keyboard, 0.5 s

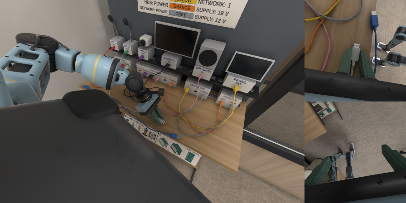R 416 204 -46, 0 100 0, 71 0 -70, 110. L 32 488 304, 48 82 -32, -54 -1 -84, 17. Base. Head 44 50. Camera 510, 0 77 64, 100 0 0

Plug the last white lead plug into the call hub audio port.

L> a27 r49 w38 q16 x17
